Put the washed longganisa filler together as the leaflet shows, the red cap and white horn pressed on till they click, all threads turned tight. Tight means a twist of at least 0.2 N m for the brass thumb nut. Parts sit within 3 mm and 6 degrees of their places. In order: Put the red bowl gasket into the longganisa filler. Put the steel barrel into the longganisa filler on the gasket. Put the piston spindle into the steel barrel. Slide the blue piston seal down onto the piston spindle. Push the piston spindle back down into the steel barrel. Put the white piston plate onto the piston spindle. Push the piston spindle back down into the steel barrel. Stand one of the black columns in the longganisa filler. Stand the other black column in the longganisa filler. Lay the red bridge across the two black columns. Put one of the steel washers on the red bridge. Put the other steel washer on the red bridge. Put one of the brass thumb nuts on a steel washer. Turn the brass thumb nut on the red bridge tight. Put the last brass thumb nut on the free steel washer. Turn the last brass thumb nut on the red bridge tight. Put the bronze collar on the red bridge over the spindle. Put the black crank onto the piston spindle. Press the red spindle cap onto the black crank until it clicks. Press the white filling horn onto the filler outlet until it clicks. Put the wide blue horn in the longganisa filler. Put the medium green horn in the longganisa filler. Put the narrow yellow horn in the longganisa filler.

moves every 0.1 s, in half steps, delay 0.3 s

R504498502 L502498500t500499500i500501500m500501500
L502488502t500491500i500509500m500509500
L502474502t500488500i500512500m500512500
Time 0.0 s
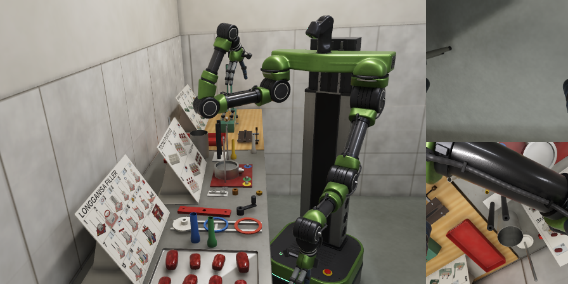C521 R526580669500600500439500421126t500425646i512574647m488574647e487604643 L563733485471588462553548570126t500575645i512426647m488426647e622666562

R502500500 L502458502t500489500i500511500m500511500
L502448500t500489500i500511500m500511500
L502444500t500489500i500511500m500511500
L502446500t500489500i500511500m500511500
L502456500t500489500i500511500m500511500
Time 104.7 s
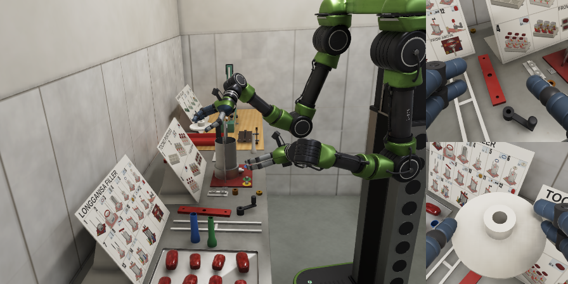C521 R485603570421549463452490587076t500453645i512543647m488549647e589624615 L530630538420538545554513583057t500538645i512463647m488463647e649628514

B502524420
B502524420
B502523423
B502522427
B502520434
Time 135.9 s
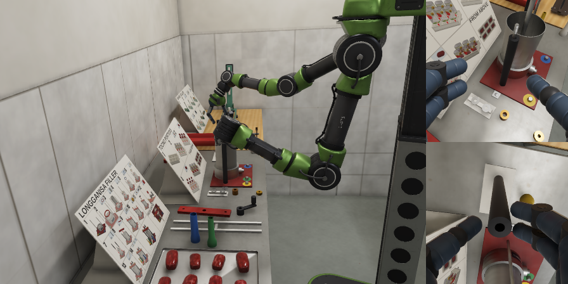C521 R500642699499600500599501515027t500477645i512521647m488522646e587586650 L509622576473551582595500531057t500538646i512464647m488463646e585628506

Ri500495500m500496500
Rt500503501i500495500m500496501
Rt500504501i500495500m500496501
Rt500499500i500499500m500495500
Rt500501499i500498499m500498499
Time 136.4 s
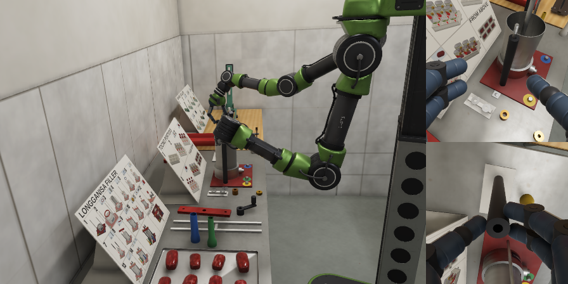C521 R500642699499600500599501515016t500482645i512514647m488516646e587586650 L509622576473551582595500531057t500538646i512464647m488463646e585628506

Rt500507497i500494497m500495497
Rt500514495i500490496m500492496
hold
R504488498
R504476498t500511496m500492497
R502460498
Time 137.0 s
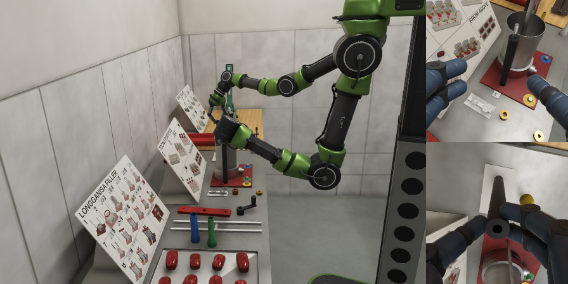C521 R500642699499600500599501515011t500484645i512511646m488513646e587586650 L509623576473551582595500531057t500538646i512464647m488463646e585628506

R502448498
R502442498
R502444498500500498500m500491497
R502460498t500513495i500489496m500490497
Rt500514494i500488495m500488496
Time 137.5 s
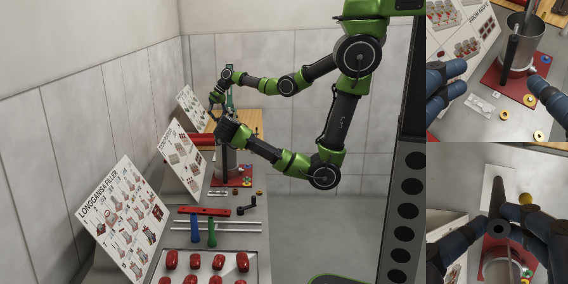C521 R500637699499600500599501515011t500485645i512511647m488513646e587586650 L509622576473551582595500531057t500538646i512464647m488463646e585628506

Rt500515493i500487494m500488495
hold
Rt500514494
hold
hold
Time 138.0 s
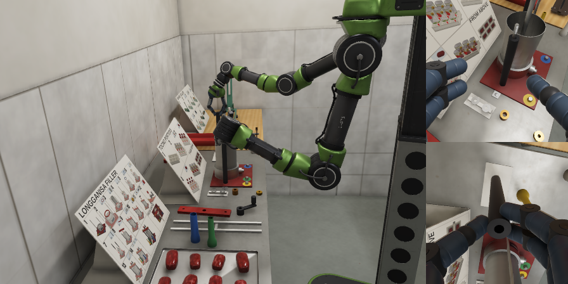C521 R500630699500600500599500515010t500485645i512511647m488513647e586584650 L509622576473551582595500531057t500538646i512464647m488463646e585628506

hold
R502496496
hold
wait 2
R506480484
R510460470500498500500
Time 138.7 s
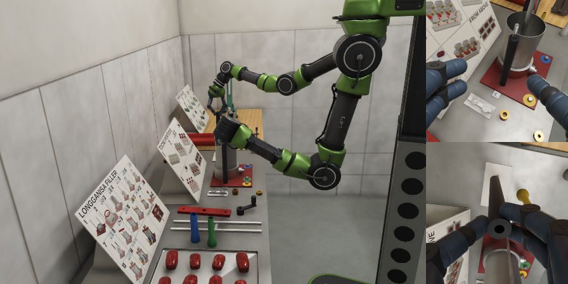C521 R500630699500600500599500515010t500485644i512511646m488513646e586584650 L509622576473551582595500531057t500538646i512464647m488463646e585628506

R515430448500494500500
R521404432500490500500
R523382420500488498500
R527372414500486498500
R527366412500484496500
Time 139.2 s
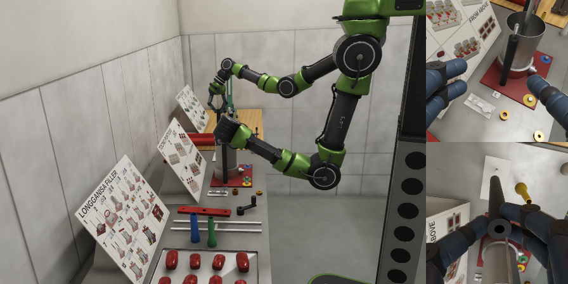C521 R501624695500600500599500517010t500485644i512511646m488513646e587587648 L509623576473551582595500531057t500538646i512464647m488463646e585628506

R527366410500484496500
R525368406498484496500
R525372402498484496500
R524382400498484496500
R522394400500484496500
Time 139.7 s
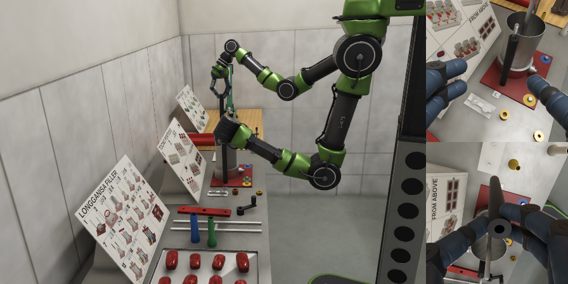C521 R506599678501600501596499526010t500485644i512511646m488513646e585589643 L509622576473551582595500531057t500538646i512464647m488463646e585628506

R517416406500484498500
R515442418500486498500
R511480442498490498500
R507510466498494498500
R504522484
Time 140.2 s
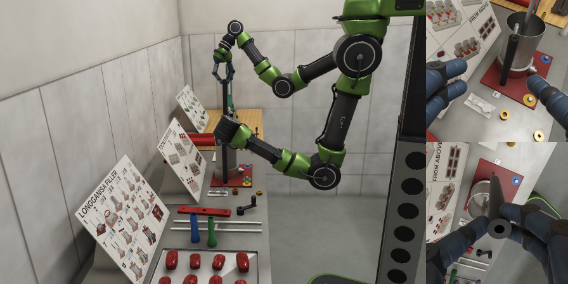C521 R510578659502600501593497536010t500485644i512511646m488513646e579584639 L509622576473551582595500531057t500538646i512464647m488463646e585628506

hold
L502498500
hold
Rt500513495m500487495
hold
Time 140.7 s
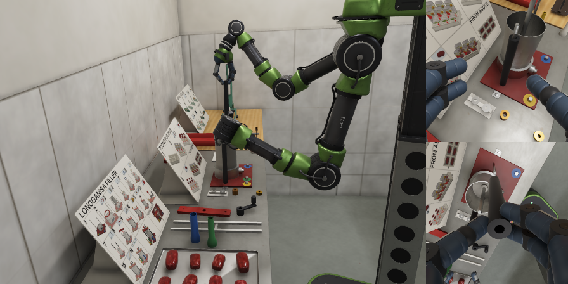C521 R511579654503600501592497540010t500485644i512511646m488513646e578586635 L509623576473551582595500531057t500538646i512464647m488463646e585628506

R502498500
R502502506
R500504512
R500508518
R500510518
R500514514
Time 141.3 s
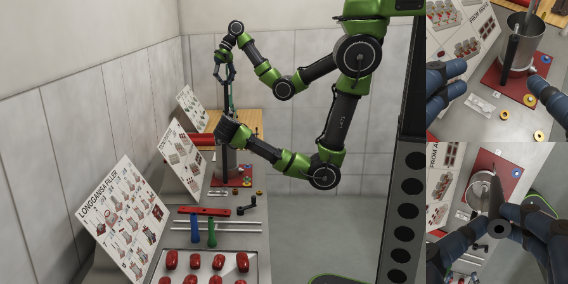C521 R511580654503600501592497540010t500485645i512511646m488513646e578586635 L509622576473551582595500531057t500538646i512464647m488463646e585628506

R502520506
R502522502
R504522500
R508524502
R514528504
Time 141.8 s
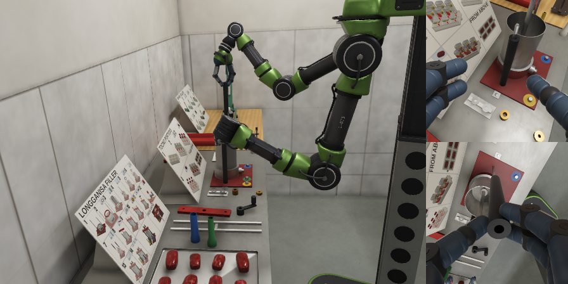C521 R510582657503600500592497540010t500485645i512511646m488513646e579587636 L509622576473551582595500531057t500538646i512464647m488463646e585628506

R512536504
R508540504t500514494i500488496
R502536502
hold
hold
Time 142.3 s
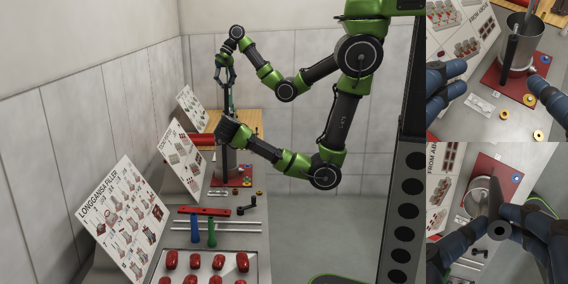C521 R511585657502600501592497540009t500485644i512511645m488513646e581589636 L509622575473551582595500531057t500538646i512464647m488463646e585628506

hold
R506494496i500487494
hold
hold
hold
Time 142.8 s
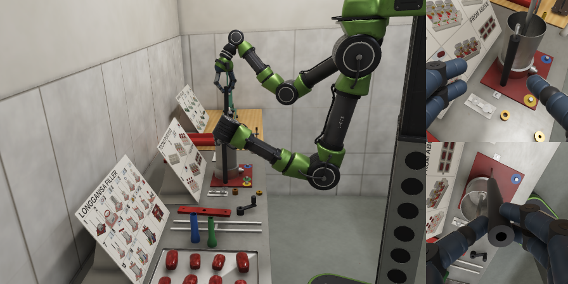C521 R511590658504600500592497540009t500485644i512511646m488513646e583592636 L508623576473551582595500531057t500538646i512464647m488463646e584628507

R500500502
hold
hold
hold
R500498500
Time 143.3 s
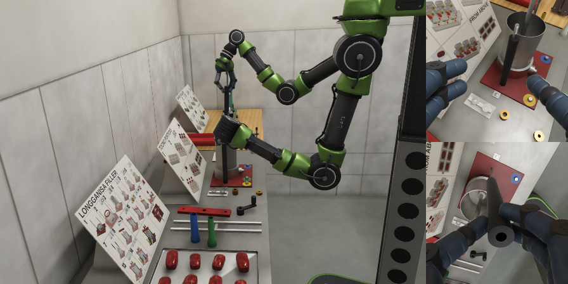C521 R511590658503600501592497540009t500485644i512511646m488513646e583592636 L509622576473551582595500531057t500538646i512464647m488463646e585628506

R494498502
R488502502
R486508502
R490514500
R496518500
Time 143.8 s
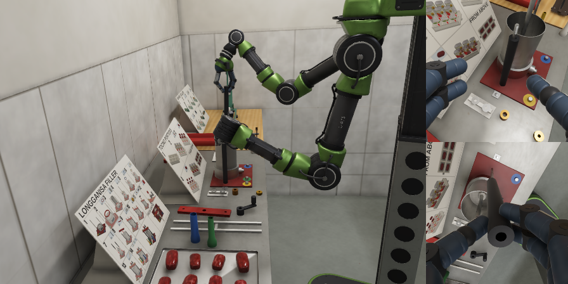C521 R510590658503600500592497540009t500485644i512511646m488513646e582591636 L509622576473551582595500531057t500538646i512464647m488463646e585628506

R500514500
hold
hold
hold
hold
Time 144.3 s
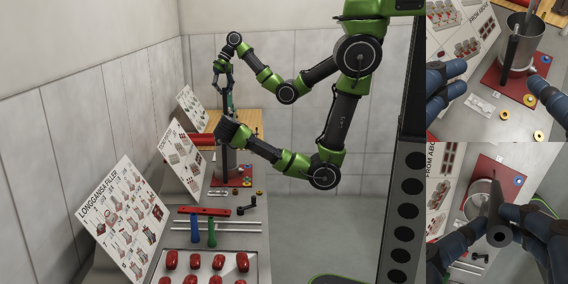C521 R509592658503600501592497540009t500485644i512510646m488512646e582591635 L509622576473551582595500531057t500538646i512464647m488463646e585628506

R502500498
R504492496
R504492488
R506496482
R506504482
R506512488
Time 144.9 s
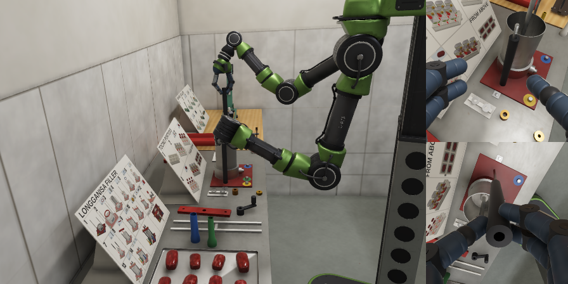C521 R509592658504600501592497540009t500485645i512510646m488512646e582591635 L509622576473551582595500531057t500538646i512464647m488463646e585628506

R504510494
hold
hold
hold
hold
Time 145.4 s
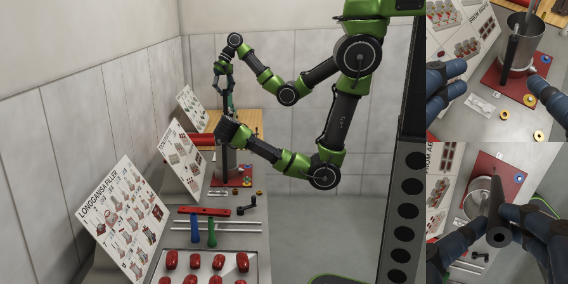C521 R509593656503600501592497540009t500485645i512510646m488512646e583593634 L509622576473551582595500531057t500538646i512464647m488463646e585628506

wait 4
R504498498
hold
hold
hold
R504512504498500502500
R506530508496500502500
R506554508
R504574506496500500500
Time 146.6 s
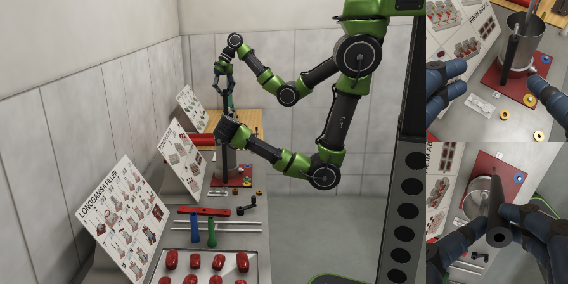C521 R509593656503600501592497540009t500485645i512510646m488512646e583593634 L509622576473551582595500531057t500538646i512464647m488463646e585628506

R502596502
R502612500
R504624498
R504628498
R504630498
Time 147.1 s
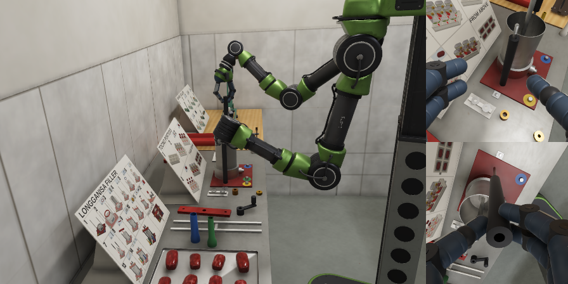C521 R510604657503600498592498540009t500485645i512510646m488512646e587598633 L509622576473551582595500531057t500538646i512464647m488463646e585628506

R502628498
R502618498
R502604498
R504578498
R504552500
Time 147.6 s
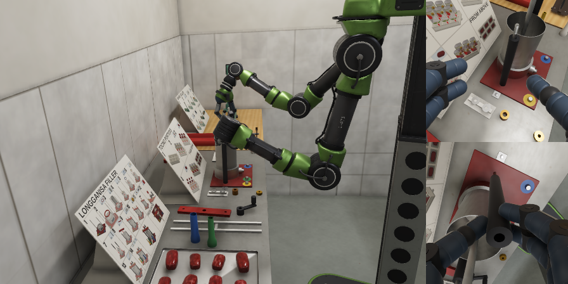C521 R510629657504600498592498540009t500485645i512510646m488512646e595607629 L509622576473551582595500531057t500538646i512464647m488463646e585628506

R504528500
hold
hold
R502502498
hold
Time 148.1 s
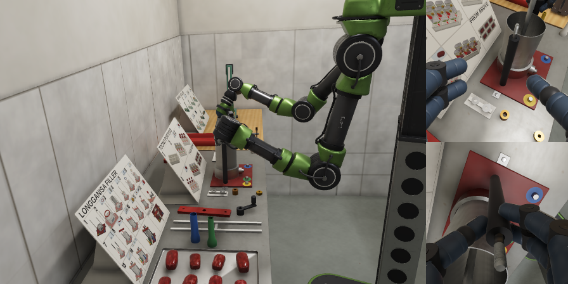C521 R510644657503600498592498540009t500485645i512510646m488512646e599610627 L509622576473551582595500531057t500538646i512464647m488463646e585628506

hold
Rt500507498i500493498m500494498 L488512494494492492500t500497500i500502500m500502500
R502498500t500499500i500499500m500499500 L472528486486482486500t500493499i500505500m500505500
R502482500t500499500i500502500m500502500 L456554473476470474500t500497500i500502500m500502500
R502462500i500501500m500501500 L447576463469460466500t500501500
R502426502t500500499i500502500m500502500 L445592457463452459500i500499500m500499500
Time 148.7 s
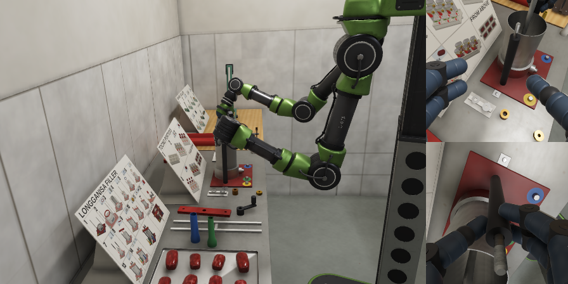C521 R510645657503600498592498540011t500484645i512510646m488512646e599610627 L507624575472554580594498535053t500535646i512465647m488465646e584628507

R506398504t500498500i500502500m500502500 L445600453461448457500i500499500
R530386516500506500500t500488500i500515500m500513500 L449604453459446457500
R558394533500514500500t500484500i500518500m500517499 L451604453459446455500
R587432555500520500500t500488500i500513500m500512500 L451604455457446455500
R607476572500524500500t500497500m500505500 L453604457459448455500
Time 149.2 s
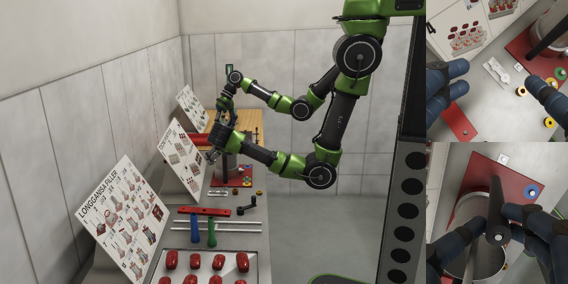C521 R510634657503600498592498540016t500481645i512513646m488516647e597609628 L497640568469575558579487560053t500536646i512466647m488466646e581627507

R615516586498526500500 L453602459459448457500
R613538592500526498500 L455598461459448457500
R605548592500526498500 L458590467461450459500
R593548585500526498500 L464582473465454463500
R581542573500522500500 L476570482472466472500
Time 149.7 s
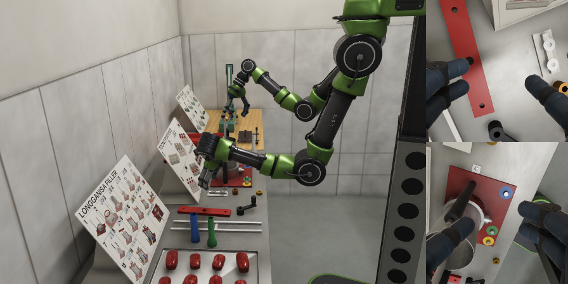C521 R527625669502600498596499526041t500470645i512528646m488529646e604611632 L487662558481595524548488587054t500536646i512466647m488465646e574625509

R569534561500520500500 L488560490480476482500
R559522547502516500500 L496540494
R551514535502512498500 L500520498
R536506523 L502506498498498500500
R520500512500504500500
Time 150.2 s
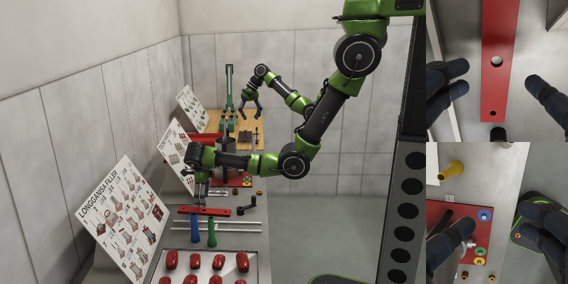C521 R544634685502600497599499511041t500470645i512528646m488528646e615616635 L482677553499600501523499597054t500536646i512466647m488465646e562620513

R508500504500502500500
hold
hold
hold
L502512500
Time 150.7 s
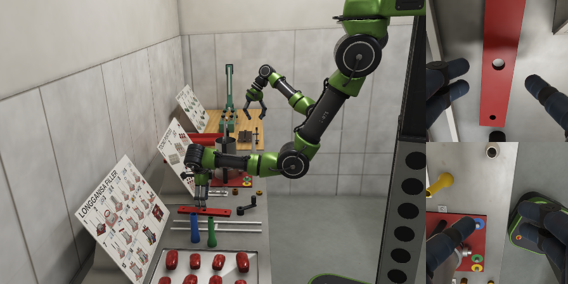C521 R549635689502600497600498506041t500470645i512528646m488528646e619617635 L482679553500600500521500598054t500536646i512466647m488465646e562620513

L502526500502500500500
L502540500
L500546500
L500542498
L502536498
L502522498
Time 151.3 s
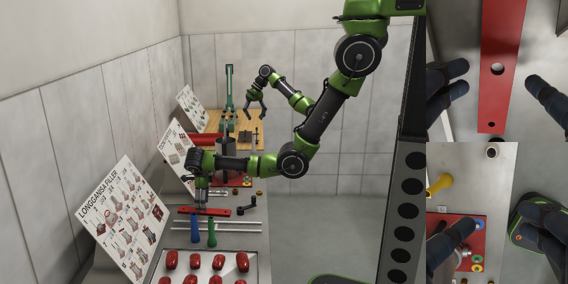C521 R549635689502600497600498506041t500470645i512528646m488528646e619617635 L482684554500600500521500598054t500536646i512466647m488465646e561620513

hold
hold
Lt500496500i500504500m500504500
Lt500495500i500505500m500505500
Lt500495500
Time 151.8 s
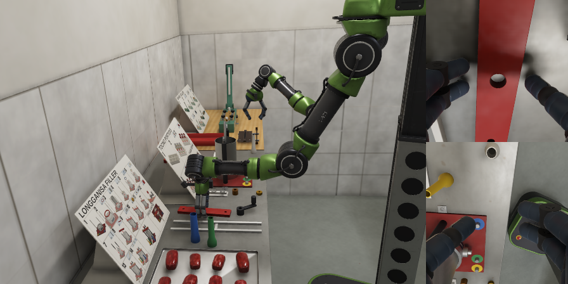C521 R549635689502600497600498506041t500470645i512528646m488528646e619617635 L482688553500600500521500598054t500536646i512466647m488465646e561620514

Lt500495500i500505500m500505500
Lt500495500i500505500m500505500
Lt500495500i500505500m500505500
Lt500495500i500505500m500505500
Lt500499500i500505500m500505500
